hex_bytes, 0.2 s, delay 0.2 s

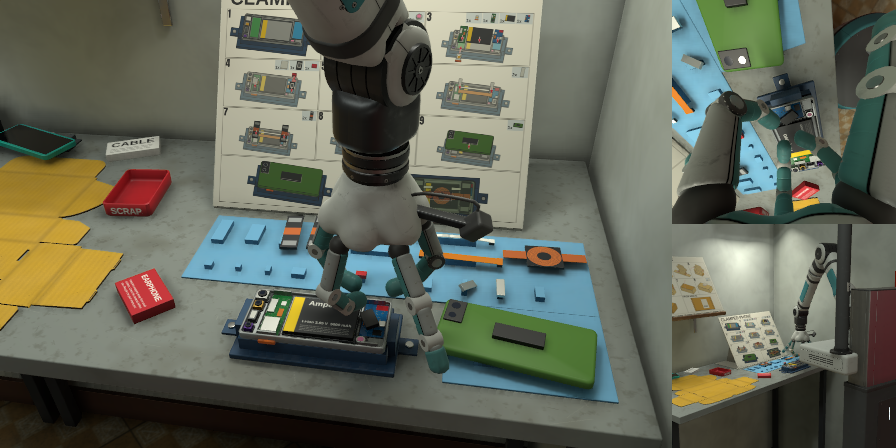R 21 427 486, -2 100 0, -99 -2 -14, 26, tips 0 -21 132, 113 -37 129, 12 17 133, -12 17 132, -113 -36 129. Base. Camera 485, -2 57 82, 100 4 0

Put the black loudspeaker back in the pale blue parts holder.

8047F38088147EAB2CD12800800800800800800800800800800800800800800800800800800
